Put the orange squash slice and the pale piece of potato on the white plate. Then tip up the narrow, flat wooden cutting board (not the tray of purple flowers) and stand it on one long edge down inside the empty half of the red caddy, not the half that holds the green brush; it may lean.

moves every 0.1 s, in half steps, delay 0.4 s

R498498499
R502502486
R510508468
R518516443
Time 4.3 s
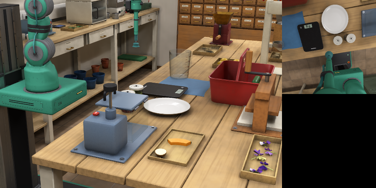C518 R493587680500600500461500408040e399494686

R526522420
R530524407
R529526402
R529526402
R531526403
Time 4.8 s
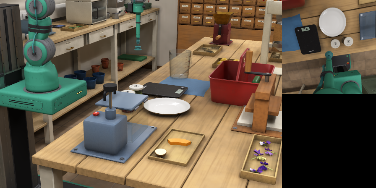C518 R497590669500600500461500408040e404496683

R531528403
R531528403
R531526403
R531526403
R529526404
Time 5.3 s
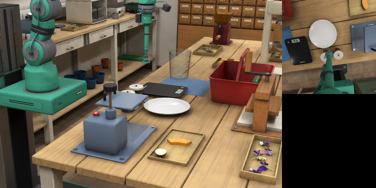C518 R506598642499600501461501408040e418500674

R529526404
R531524405
R531526405
R531526403
R529526402
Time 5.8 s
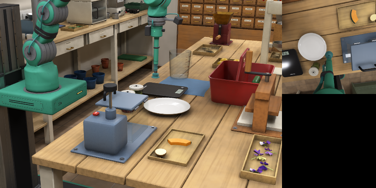C518 R515606615499600501461500408040e433510660

R528526406
R528526412
R526530418497500497500
R524536424
R521544429497500497500
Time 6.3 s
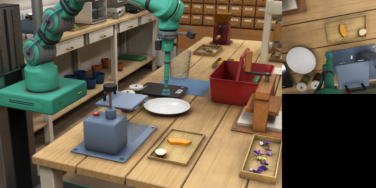C518 R522613591499600501461500408040e443523647

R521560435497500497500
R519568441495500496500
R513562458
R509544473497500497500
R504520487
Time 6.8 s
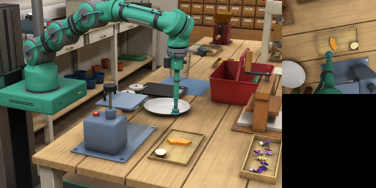C518 R530626567501600500461500408040e455551629

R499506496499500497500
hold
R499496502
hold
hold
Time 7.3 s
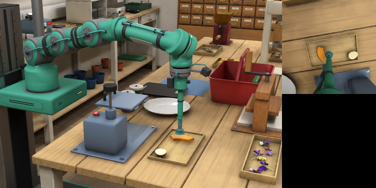C518 R532637561503600498461499408040e457561625

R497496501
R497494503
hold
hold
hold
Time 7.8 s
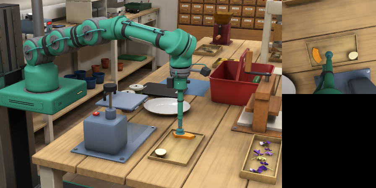C518 R532637561503600498461499408040e457561625

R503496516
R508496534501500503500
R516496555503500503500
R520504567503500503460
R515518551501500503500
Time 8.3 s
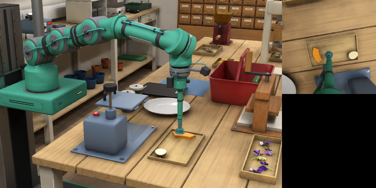C518 R532637561503600498461499408040e457560625

R507536525501500503500
R501538509
R499524502
R497508501
R498500499
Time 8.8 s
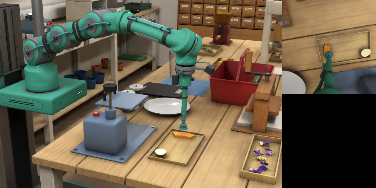C518 R537641575500600499461499408000e459556632

R501486498
R501470503
R499456516
R497452530
R496462532
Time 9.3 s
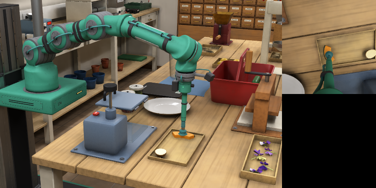C518 R537644575500600500461500408000e460557632

R497476528
R498490514
R499498504502500501500
hold
hold
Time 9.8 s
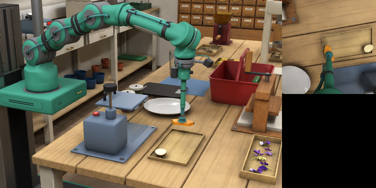C518 R536634581500600499461499408000e458548636

hold
hold
R503500497
hold
R501502496
hold
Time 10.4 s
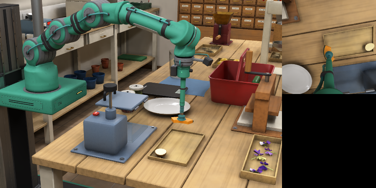C518 R536633583500600500461500408000e457546637

hold
hold
R497500522
R495498547
R493494573
R491496594
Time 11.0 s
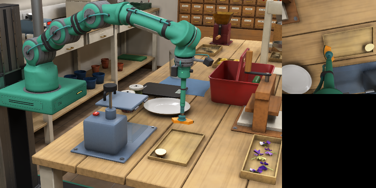C518 R536633582500600500461500408000e458547636

R490496604
R487496605
R488496603
R490496604
R490496604
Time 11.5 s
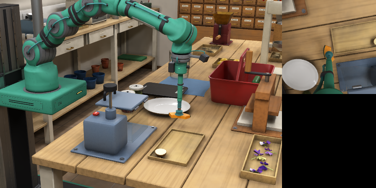C518 R534633597500600500461500408000e454535646

R488498603
R488500603
R490508598
R493534573
R496558545
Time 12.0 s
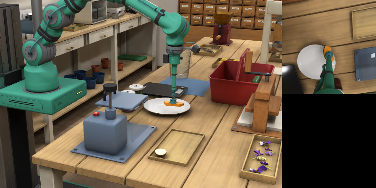C518 R531632627500600499461500408000e448522661

R500558521
R500540506501500498530
R499520502
R500504500500500500500
hold
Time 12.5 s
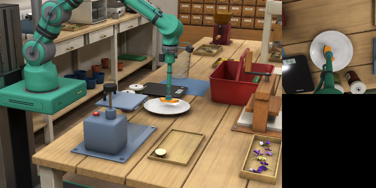C518 R529641650500600500461500408000e447519671

hold
hold
hold
hold
hold
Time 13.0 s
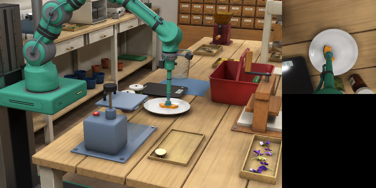C518 R529645650500600500461500408040e448520671

hold
Re502490501
R496496499
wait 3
R499478496
R497458489
R494444467
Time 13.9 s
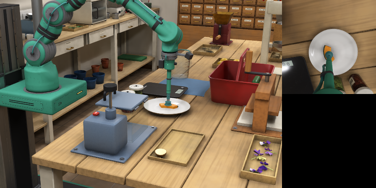C518 R528644650500600500461500408040e448520671

R491446444
R490462421498500499500
R488482406
R486494401499500497500
R488496400497500497500
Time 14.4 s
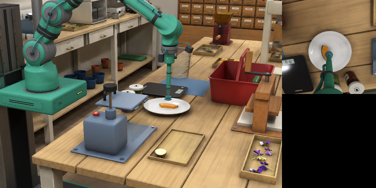C518 R528636645500600500461500408040e445517670

R488496400
R488496400496500499500
R486496399
R486496399497500497500
R486496399497500497500
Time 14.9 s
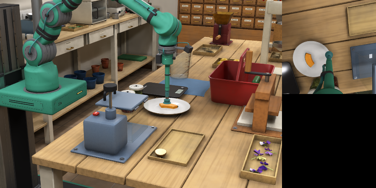C518 R525632616502600498461499408040e443519657

R486496401496500499500
R488496400494500498500
R488496400
R486496399497500497500
R486496401497500497500
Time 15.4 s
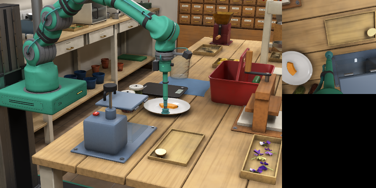C518 R521631591503600497461499408040e444524647

R488496401
R488498401496500499500
R488504406
R490508413497500497500
R491518430
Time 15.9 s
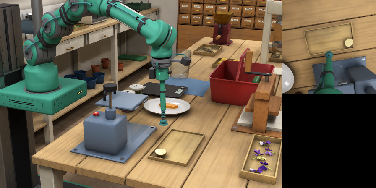C518 R518631560505600495461497408040e445538629

R492520451
R495514475
hold
hold
hold
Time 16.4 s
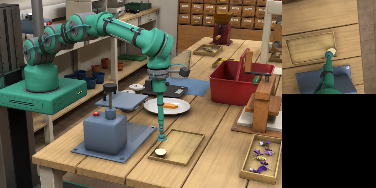C518 R515635539506600494461497408040e447559616

hold
hold
hold
R501496503
hold
hold
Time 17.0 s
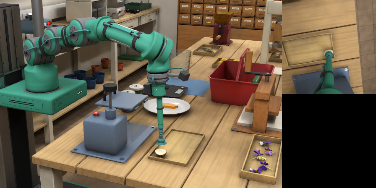C518 R515636538506600493461496408040e447560616

hold
R495514503501500503500
R493532502503500503460
R495538503503500503500
R497528501
R499514502
R497500501
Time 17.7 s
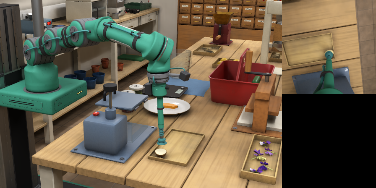C518 R515638538505600494461496408040e448563615

R499484502
R501470503
R503458516504500501500
R503452530505500504500
R504462533504500506500
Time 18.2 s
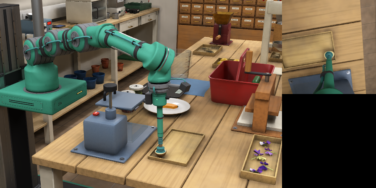C518 R515643539504600495461497408000e448565615

R503476528
R500492515503500503500
hold
hold
hold
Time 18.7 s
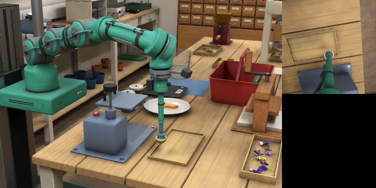C518 R515632545502600497461498408000e449560618

hold
hold
R503502499
R503504499
R501504498
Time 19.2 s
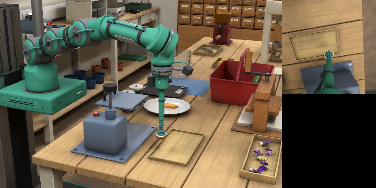C518 R515632546501600498461499408000e449561617

hold
hold
R504500520
R507498544
R508494568
R507498582
